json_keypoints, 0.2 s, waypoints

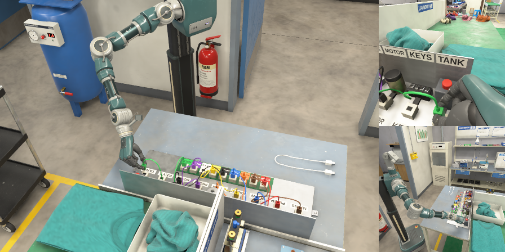R 537 -564 879, 46 36 -81, 62 -78 1, 2, tips 15 35 124, 16 58 125, 7 45 63, -10 43 56, -22 42 51. Base. Camera 1504 -864 2003, -64 35 -68, 53 85 -5
{"arm": {"points": [481.5, -607.0, 976.1, 530.2, -555.4, 878.7, 543.8, -572.6, 878.9], "thumb": [14.8, 34.7, 124.3], "index": [15.7, 58.4, 125.4], "middle": [7.0, 44.8, 63.4], "ring": [-9.8, 42.5, 56.4], "little": [-22.1, 41.5, 51.1]}, "base": [0.0, 0.0, 0.000]}

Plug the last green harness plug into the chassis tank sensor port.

{"arm": {"points": [479.8, -607.2, 974.9, 530.8, -556.5, 878.3, 543.2, -572.2, 878.7], "thumb": [15.9, 48.8, 120.0], "index": [18.1, 44.9, 120.4], "middle": [6.9, 44.5, 63.3], "ring": [-9.8, 42.7, 56.2], "little": [-21.6, 41.7, 51.8]}, "base": [-0.1, 0.0, 0.000]}
